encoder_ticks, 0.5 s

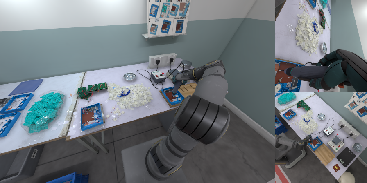R joints 81 1 25 100 46 72 -127, 382 -255 188, 36 -29 -89, 64 77 1, 31, tips 13 14 105, 20 58 106, 5 58 105. Torso joints 339. Base. Head -17 45. Camera 17 134 573, 68 -21 -71, -29 -96 0
2967,2055,2332,3182,2572,2866,600,31,13,14,105,20,58,106,5,58,105,339,0,0,2048,1853,2561

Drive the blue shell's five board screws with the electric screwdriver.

2966,2052,2331,3190,2575,2862,595,16,13,31,102,19,49,104,5,50,102,339,0,0,2048,1853,2561
